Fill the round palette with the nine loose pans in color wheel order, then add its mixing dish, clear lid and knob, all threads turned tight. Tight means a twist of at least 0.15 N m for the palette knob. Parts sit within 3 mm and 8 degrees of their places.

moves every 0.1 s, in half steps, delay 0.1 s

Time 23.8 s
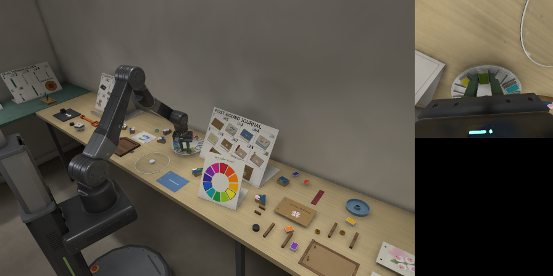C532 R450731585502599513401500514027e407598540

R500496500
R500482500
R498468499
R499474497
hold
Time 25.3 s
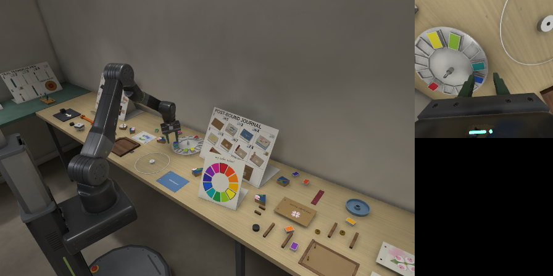C532 R428723601497600509406500466043e394596544

R429500572497450498500
R434498575498450499500
R438498580498450499500
R443498584497450498500
R448498588498450496500
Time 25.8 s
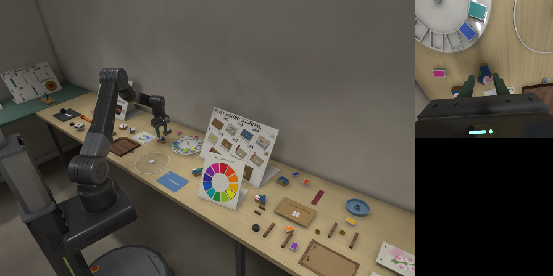C532 R410723622496600503431500427043e383604554

R454498589499450497500
R457498591499450497500
R462500591499450497500
R465500582500456496500
R473502568502464497500
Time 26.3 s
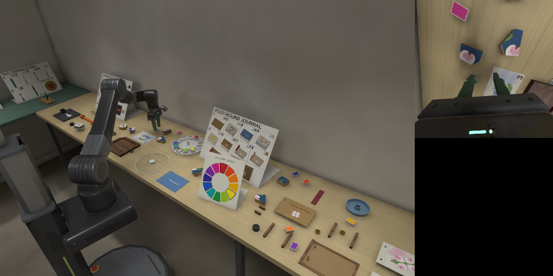C532 R399723647498600500471499404043e375620566

R482502545501474498500
R489504526500484500500
hold
R497498501
hold
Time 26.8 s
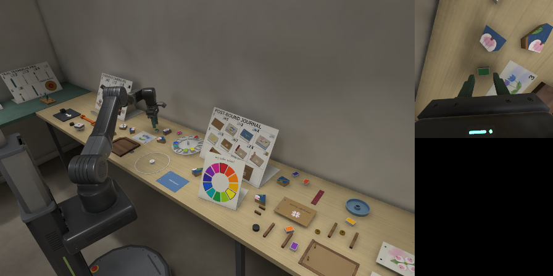C532 R395724656500600500488500401043e372632572

hold
hold
R501516498501498498500
R501534498
R499540497
R499532497
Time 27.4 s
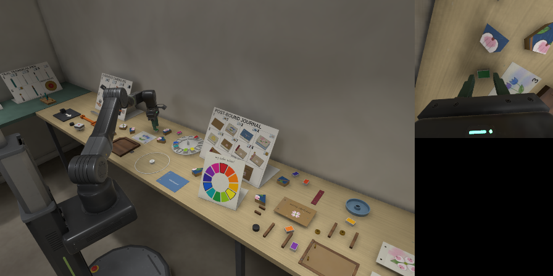C532 R395729656500600500489500401043e372634573

R501520498
R501514498
hold
hold
hold
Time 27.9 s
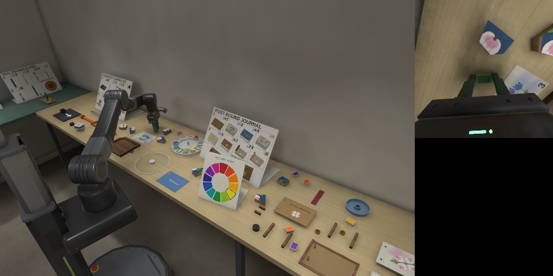C532 R395734656500600500489500401043e372638574

hold
R499498497500500500460
R499498497500500500460
R499498497500500500460
R499496497500500500468
R499494497
R500474496
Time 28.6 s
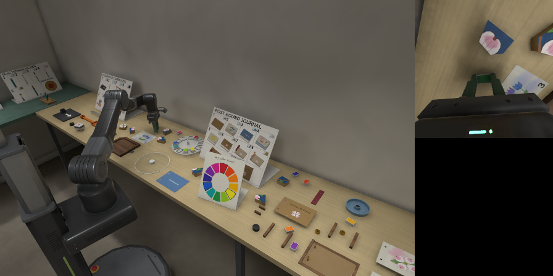C532 R395734656500600500489500401031e372638574

R504452489502504501500
R524440463502510501500
R543446435500518500500
R557462413500520500500
R562480404500520500500
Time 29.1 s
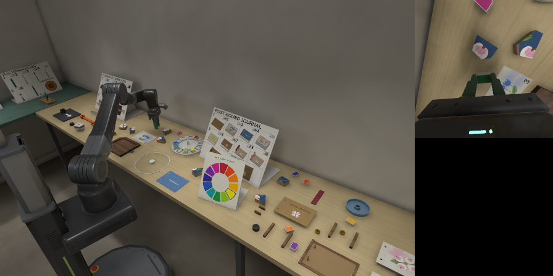C532 R400723649500600501481501402031e375624568

R563492402498520499500
R563498402497520501500
R563498402500522500500
R563498402500522500500
R563498402498520499500
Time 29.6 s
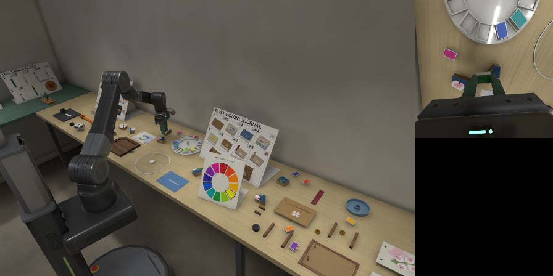C532 R417721624500600501463500407031e385607556

R565498403498520499500
R563500402500520500500
R562502404500520500500
R555508416500518500500
R543512432498514499500
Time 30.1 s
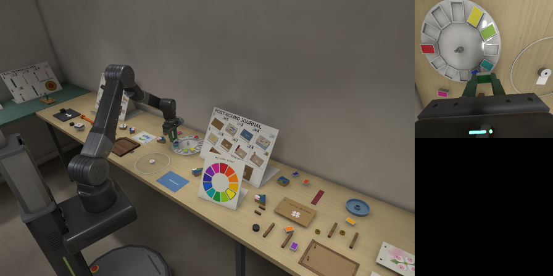C532 R434722599500600501446500416031e395598545

R528516456498510499500
R514516476500506500500
R504510489500504500500
R500502496
hold
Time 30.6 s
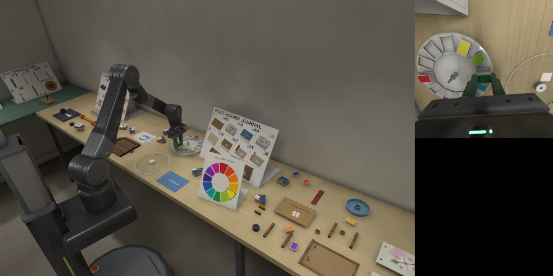C532 R441725588500600500439500421031e400597542

hold
R499498497
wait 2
R499510497
R501520498500498500500
R500522500
R500516500
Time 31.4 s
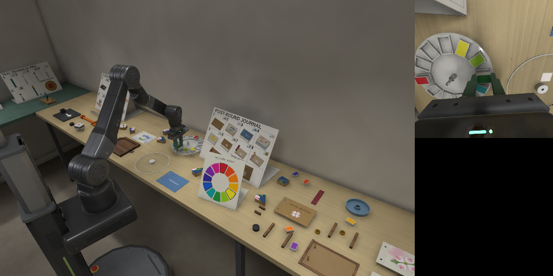C532 R441728588500600500439500420031e401599544

R499512497
R499508497
R499504497
hold
hold
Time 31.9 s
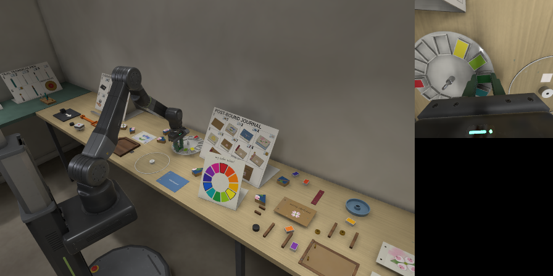C532 R441731588500600500440500420031e401601545

R499500497500500500512
hold
hold
hold
R500488500
R498468503
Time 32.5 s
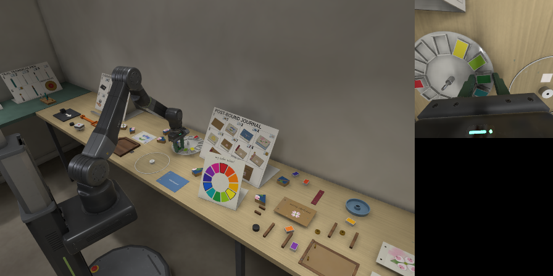C532 R441731588500600500440500420043e401601545

R496458526500502500500
R494462561500506500500
R492476588500508500500
R490488599500508500500
R487494599502506501500
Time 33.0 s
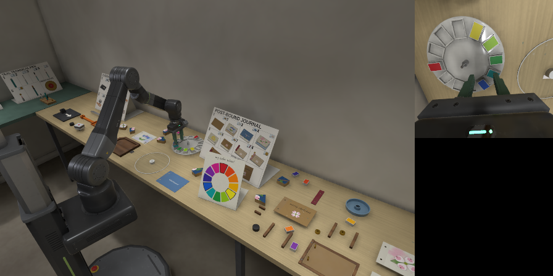C532 R440723603500600499436500423043e398601547

R488496598503506499500
R490498599503508499500
R490500599500508500500
R490500592500506500500
R491500578503506499500
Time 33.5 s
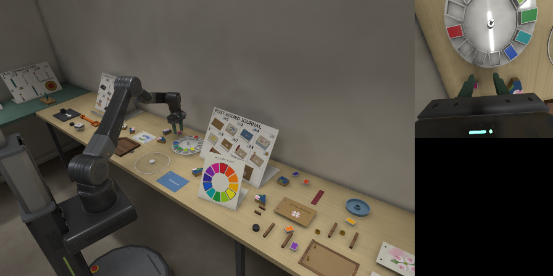C532 R437723630500600499431499427043e396616559

R493500559503504499500
R496504537
R499504518500502500500
R500500504
R500496500
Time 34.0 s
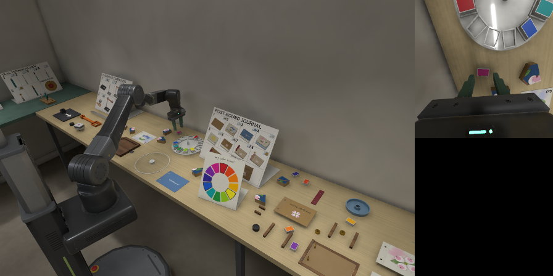C532 R435724642500600499429500429043e395629566

hold
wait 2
R499504497502512501500
R501510498502524501500
R501520498500518500500
R501526498
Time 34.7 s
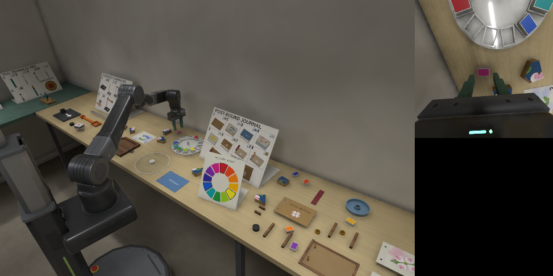C532 R435725642500600500423500436043e395630567

R499530497
R499528497
R499522497
R498514499
hold
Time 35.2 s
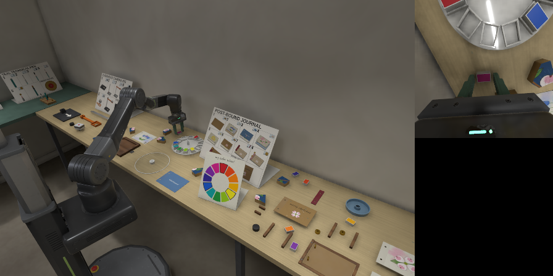C532 R435733642500600500422500438043e395634568

hold
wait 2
R499498497500500500460
R499498497500500500460
R499498497501500498460
hold
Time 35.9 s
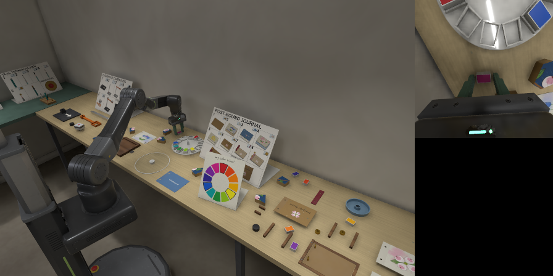C532 R435734642500600500422500438033e395635569

R499498497500500500490
R501498498502500501490
R501494498502500501490
R500476496500496500500
R504456493500490500500
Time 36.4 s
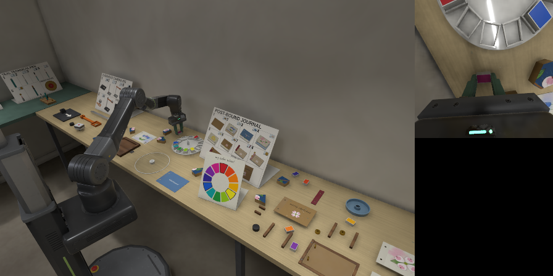C532 R435733642500600500422500438031e395634568

R522442476500468500500
R546442455500444500500
R563460437500434500500
R569484432500434500500
R563504437498442499500
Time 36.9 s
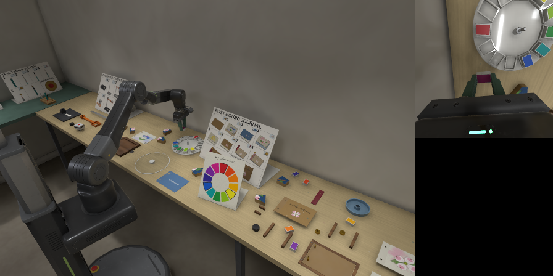C532 R446721632500600501454501411031e399623562

R551514449498452499500
R531518467500466500500
R516518481500478500500
R505510491
hold
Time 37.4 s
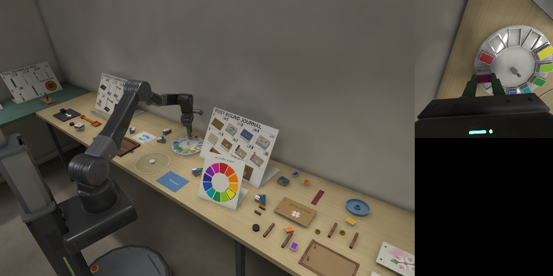C532 R456726623500600500486500401031e406621558

hold
hold
R499498497500498500500
hold
hold
R498508499
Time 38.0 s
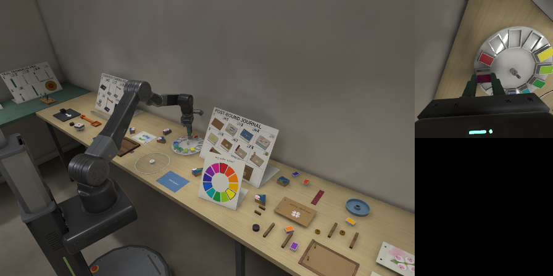C532 R456726623500600500487500401031e406622558

R497518501
R497520501
R500514500
R499512497
R499510497
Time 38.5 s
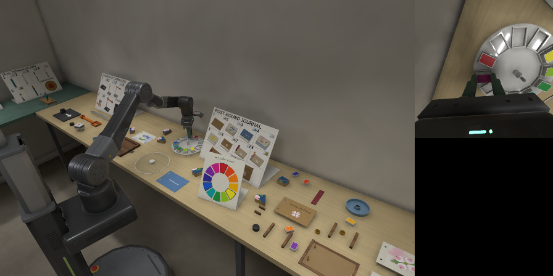C532 R455730623500600500487500401031e407624559

hold
hold
hold
R501500498500500500512
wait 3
R499498497
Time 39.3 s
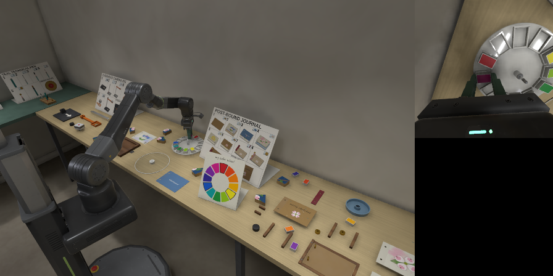C532 R455731623500600500487500401043e407625560

hold
R499484497
R499462497
R499436486503502499500
R498416464502506501500
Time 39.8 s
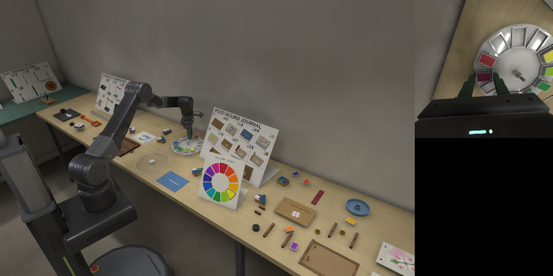C532 R455728623500600500487500401043e406623559

R497416438500508500500
R496438414500508500500
R494464396500510500500
R495482388499510502500
R494494385497508501500
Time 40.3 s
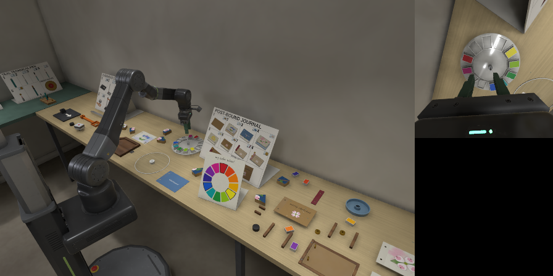C532 R455711606500600501480501402043e404602545

R494498385498508499500
R494498385500510500500
R496498386500510500500
R496500386500508500500
R494500385497508501500
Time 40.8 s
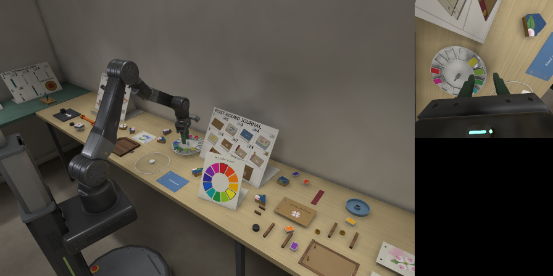C532 R454710576500600501472501404043e404588530

R494498385497508501500
R494498385500508500500
R494498385500510500500
R494500385498510499500
R495500388498508499500
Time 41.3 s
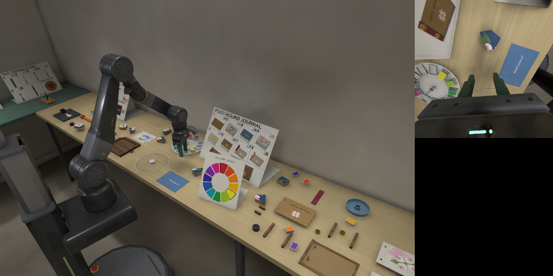C532 R452711545500600501464501407043e403579514

R493500386500508500500
R493498386500510500500
R494498385497510501500
R494500385497508501500
R495500388498508499500
